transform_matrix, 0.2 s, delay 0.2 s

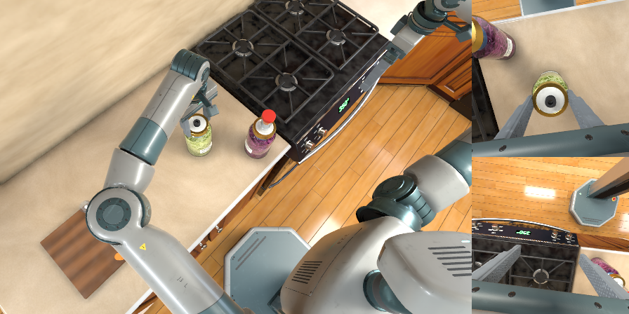R 334 -502 328, 0 0 -100, 0 100 0, 128. L 631 -62 170, 0 0 -100, -1 100 0, 72. Base. Camera 306 179 913, 20 -31 -93, -71 -70 8
right matrix: -1.000 0.000 -0.002 0.334 0.000 1.000 0.002 -0.502 0.002 0.002 -1.000 0.328; gripper: 0.128
left matrix: -1.000 -0.006 0.000 0.631 -0.006 1.000 -0.003 -0.062 0.000 -0.003 -1.000 0.170; gripper: 0.072
base: 0.000 0.000 0.000

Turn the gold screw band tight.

right matrix: -1.000 0.000 -0.001 0.335 0.000 1.000 0.001 -0.502 0.001 0.001 -1.000 0.328
left matrix: -1.000 0.005 -0.001 0.630 0.005 1.000 -0.003 -0.061 0.001 -0.003 -1.000 0.169; gripper: 0.083
